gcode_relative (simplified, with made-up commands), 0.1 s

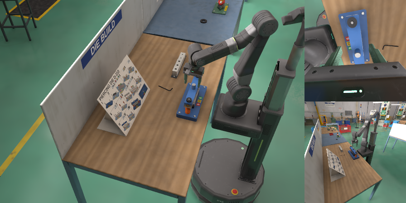R 324 75 227, 0 1 -100, 100 -8 0, 70. Base. Camera 82 1444 1493, 24 -65 -72, -95 -32 -2

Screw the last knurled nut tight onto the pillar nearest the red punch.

G91 G1 X-0.2 Y-5.7 Z4.2
